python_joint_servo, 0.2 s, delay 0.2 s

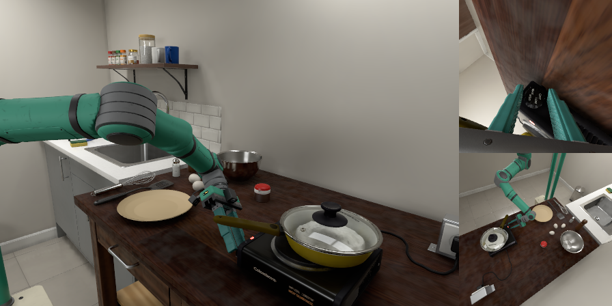R joints -33 99 -122 90 -113 105 -72, 497 490 38, 77 -32 -56, 0 86 -51, 42. Camera 933 3 459, -67 69 -25, 71 70 2
arm.servo_j([-0.575, 1.726, -2.132, 1.567, -1.970, 1.824, -1.254])
arm.gripper.move(0.042)

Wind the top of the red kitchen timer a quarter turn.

arm.servo_j([-0.576, 1.776, -2.075, 1.600, -1.889, 1.788, -1.154])
